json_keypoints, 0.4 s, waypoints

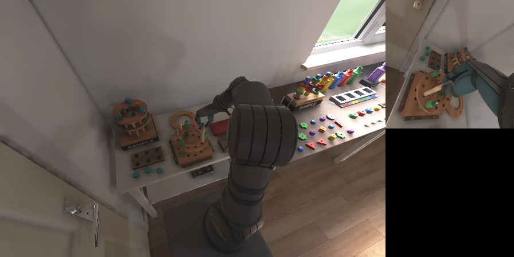R 405 -60 249, 2 1 -100, 47 88 2, 3, tips 13 30 104, 20 46 105, 5 47 105. Base. Camera 11 132 744, 61 -22 -76, -34 -94 0
{"arm": {"points": [402.3, -61.5, 368.7, 399.0, -70.1, 248.4, 410.0, -49.3, 249.0], "thumb": [13.1, 30.3, 104.0], "index": [20.5, 45.7, 105.4], "middle": [4.9, 47.2, 105.0]}, "base": [0.0, 0.0, 0.000]}

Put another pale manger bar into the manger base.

{"arm": {"points": [462.2, 25.8, 386.6, 462.2, 20.3, 266.3, 469.2, 39.0, 267.1], "thumb": [13.8, 40.3, 100.6], "index": [19.1, 40.7, 103.6], "middle": [4.7, 41.7, 102.3]}, "base": [0.1, 0.0, 0.000]}
